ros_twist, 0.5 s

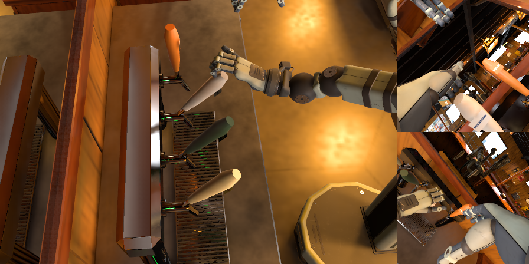R 543 -151 1520, 0 0 -100, 100 0 0, 81, tips 13 -10 103, 18 89 104, 3 90 105, -11 90 102. L 641 -74 1381, 81 -23 -53, -51 15 -85, 0, tips 54 -81 67, 19 -67 88, 4 -69 92, -10 -64 89. Camera 693 546 2136, 1 -52 -85, -100 6 -5

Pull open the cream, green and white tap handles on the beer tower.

right_twist: {linear: {x: -0.002, y: 0.001, z: 0.000}, angular: {x: 0.00, y: 0.00, z: 0.00}}
right_gripper: {position: 0.081}
right_thumb: {thumb_x: 0.000, thumb_y: 0.000, thumb_z: 0.000}
right_index: {index_x: 0.000, index_y: 0.000, index_z: 0.000}
right_middle: {middle_x: 0.000, middle_y: 0.000, middle_z: 0.000}
right_ring: {ring_x: 0.000, ring_y: 0.000, ring_z: 0.000}
left_twist: {linear: {x: -0.141, y: 0.052, z: 0.058}, angular: {x: 0.00, y: 0.00, z: 0.00}}
left_gripper: {position: 0.000}
left_thumb: {thumb_x: 0.000, thumb_y: 0.000, thumb_z: 0.000}
left_index: {index_x: 0.000, index_y: 0.000, index_z: 0.000}
left_middle: {middle_x: 0.000, middle_y: -0.001, middle_z: 0.002}
left_ring: {ring_x: -0.003, ring_y: -0.003, ring_z: 0.001}
